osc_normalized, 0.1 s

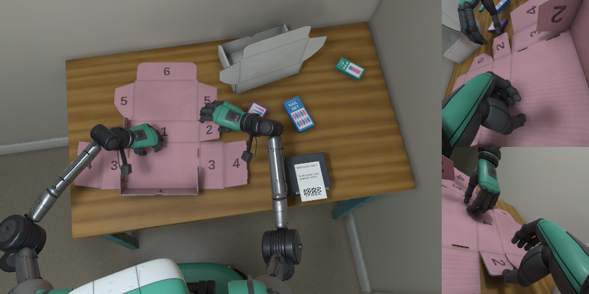R 617 -142 861, 20 40 -89, 41 79 45, 50, tips 13 12 125, 21 77 125, 4 77 126, -12 77 122, -28 79 109. L 553 58 818, -2 6 -100, -39 92 6, 23, tips 15 -28 124, 21 -65 125, 4 -65 125, -12 -66 122, -28 -69 109. Base. Camera 127 -153 2111, 31 -1 -95, -4 -100 0

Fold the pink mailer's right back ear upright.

[0.004, 0.036, 0.042, 0.000, 0.000, 0.000, 0.34, 0.004, 0.007, -0.007, 0.000, 0.000, 0.000, 0.000, 0.000, 0.000, 0.000, 0.000, 0.000, 0.000, 0.000, 0.000, 0.000, 0.000, 0.000, 0.000, 0.000, 0.000, 0.27, 0.000, 0.000, 0.000, 0.000, 0.000, 0.000, 0.000, 0.000, 0.000, 0.000, 0.000, 0.000, 0.000, 0.000, 0.000, 0.000, 0.000, 0.000]
